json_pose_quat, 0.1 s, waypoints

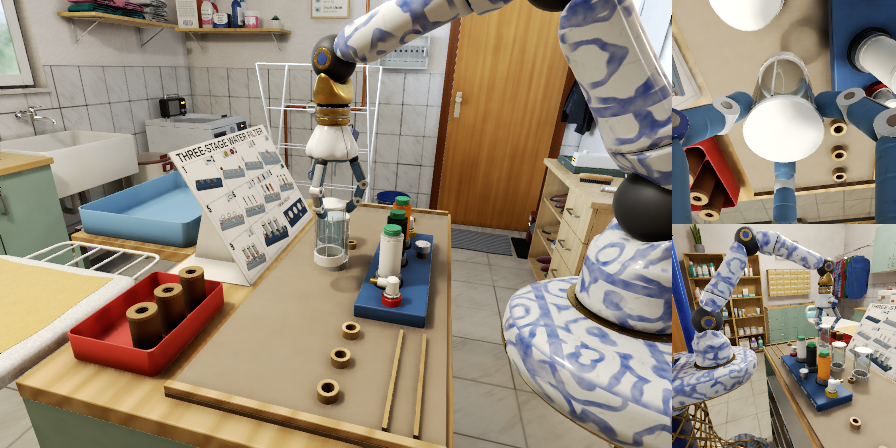R 548 -45 182, 0 0 -100, -78 63 0, 51, tips 0 -33 146, 29 16 146, -29 18 146. Base. Camera 349 614 422, 26 -89 -37, -96 -28 2
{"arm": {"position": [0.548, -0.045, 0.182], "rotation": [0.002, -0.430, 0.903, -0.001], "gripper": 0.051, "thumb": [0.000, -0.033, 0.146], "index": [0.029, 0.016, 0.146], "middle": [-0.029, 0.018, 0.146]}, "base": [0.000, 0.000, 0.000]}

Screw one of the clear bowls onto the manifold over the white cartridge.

{"arm": {"position": [0.494, -0.046, 0.268], "rotation": [-0.002, -0.424, 0.906, 0.000], "gripper": 0.037, "thumb": [0.000, -0.014, 0.139], "index": [0.005, 0.003, 0.135], "middle": [-0.005, 0.002, 0.135]}}
